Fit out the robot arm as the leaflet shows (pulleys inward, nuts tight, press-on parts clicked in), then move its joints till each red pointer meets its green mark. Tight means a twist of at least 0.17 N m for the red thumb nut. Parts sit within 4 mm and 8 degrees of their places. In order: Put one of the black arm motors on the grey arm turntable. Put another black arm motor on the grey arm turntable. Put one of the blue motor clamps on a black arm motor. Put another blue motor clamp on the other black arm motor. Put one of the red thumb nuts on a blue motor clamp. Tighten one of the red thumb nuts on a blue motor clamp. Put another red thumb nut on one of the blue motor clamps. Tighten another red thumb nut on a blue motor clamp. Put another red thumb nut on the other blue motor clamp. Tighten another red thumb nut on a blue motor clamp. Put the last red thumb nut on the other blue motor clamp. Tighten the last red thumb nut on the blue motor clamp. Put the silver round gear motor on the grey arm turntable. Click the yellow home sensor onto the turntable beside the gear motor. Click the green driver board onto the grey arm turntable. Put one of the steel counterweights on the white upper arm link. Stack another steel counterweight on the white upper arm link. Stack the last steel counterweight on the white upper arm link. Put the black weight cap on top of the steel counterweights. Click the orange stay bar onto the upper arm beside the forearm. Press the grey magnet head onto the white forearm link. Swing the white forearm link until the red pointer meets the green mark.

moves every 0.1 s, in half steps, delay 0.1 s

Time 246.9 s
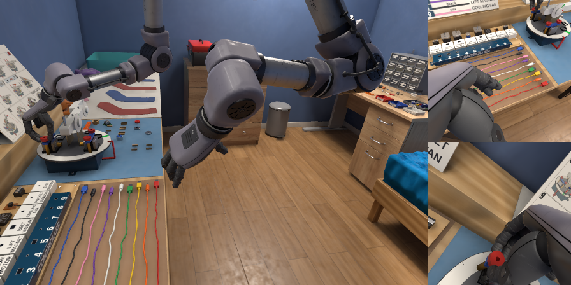C527 R360603449507600501401507488016t514530624i522563625m505561625r488542557l473539552e449540495 L494571374522581555594468509096t515512623i526395624m505394625r484394622l460398603e575523392

R498500494514610503500l500501499
R498500494514610503500
R497498497514606503500
R497498497514606503500m500497499
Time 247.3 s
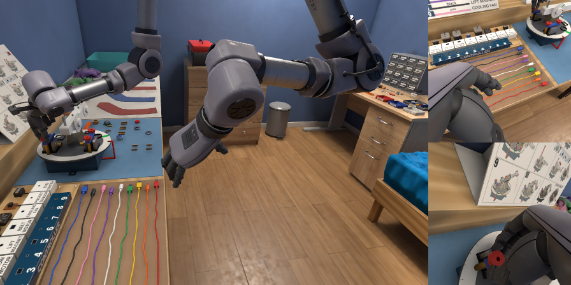C527 R360603449508600504424503565017t514530624i522563625m505561625r488542556l472540551e444541474 L494571374522581555594468509096t515512623i526395624m505394625r484394622l460398603e575523392

R495498498512606503500t503510497
R496498500512598502500t501504499i500498500m500499500
R496498500511584500500t500499500i500499500m500499500
R496496502508554499500i500501500m500500499
